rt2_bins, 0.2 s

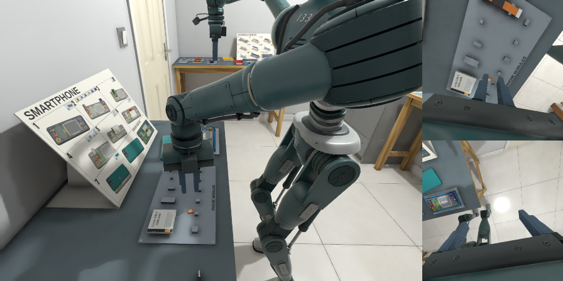R 359 -289 1132, 0 0 -100, 0 -100 0, 110. L 411 317 912, 0 0 -100, -98 -21 0, 20. Base. Camera 347 716 1280, 3 -86 -50, -100 -3 0

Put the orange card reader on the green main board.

0 128 128 128 128 128 128 0 128 143 116 128 128 132 208 128 128 128
